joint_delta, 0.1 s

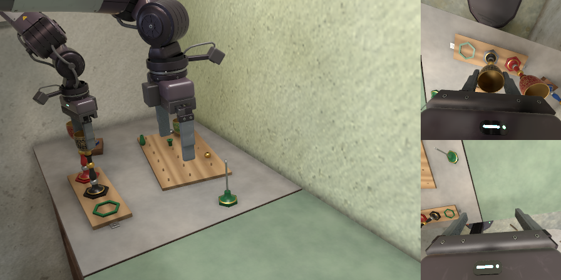R joints 147 27 -144 87 -75 49 132, 527 -264 1111, 0 0 -100, 0 -100 0, 110. L joints 141 27 -131 122 -56 31 -167, 406 118 992, 0 0 -100, -27 96 0, 52. Torso joints 687. Base. Camera 320 -886 1406, 37 83 -42, 90 -43 -6

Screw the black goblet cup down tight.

L500499501500499500501515 B500500500
